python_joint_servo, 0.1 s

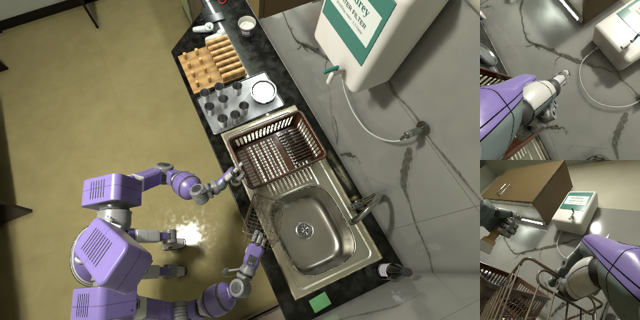R joints 57 18 -20 89 100 -42 -58, 598 6 1058, 39 76 -51, 29 43 86, 0, tips 16 51 120, 24 48 125, 5 39 120, -10 43 56. L joints 43 31 -23 126 146 65 -36, 584 219 1140, 95 -32 6, -31 -95 -5, 0, tips 65 -95 80, 22 -40 59, 5 -39 58, -12 -37 51. Torso joints 447. Base. Camera 537 -127 2293, 1 35 -94, 100 -9 -2
right.servo_j([0.990, 0.312, -0.351, 1.557, 1.739, -0.741, -1.008])
right.gripper.move(0.000)
right.move_thumb(0.016, 0.051, 0.120)
right.move_index(0.024, 0.048, 0.125)
right.move_middle(0.005, 0.039, 0.120)
right.move_ring(-0.010, 0.043, 0.056)
left.servo_j([0.757, 0.538, -0.409, 2.199, 2.555, 1.139, -0.634])
left.gripper.move(0.000)
left.move_thumb(0.065, -0.095, 0.080)
left.move_index(0.022, -0.040, 0.059)
left.move_middle(0.005, -0.039, 0.058)
left.move_ring(-0.012, -0.037, 0.051)
torso.move(0.447)
base.move(0.000, 0.000, 0.000)

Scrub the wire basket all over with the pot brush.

right.servo_j([0.960, 0.364, -0.342, 1.580, 1.736, -0.769, -0.999])
right.move_thumb(0.027, 0.077, 0.103)
right.move_index(0.016, 0.025, 0.112)
right.move_middle(0.004, 0.034, 0.116)
left.servo_j([0.757, 0.538, -0.409, 2.199, 2.555, 1.141, -0.635])
left.move_thumb(0.064, -0.096, 0.080)
left.move_index(0.022, -0.043, 0.057)
left.move_middle(0.005, -0.043, 0.054)
left.move_ring(-0.013, -0.039, 0.049)
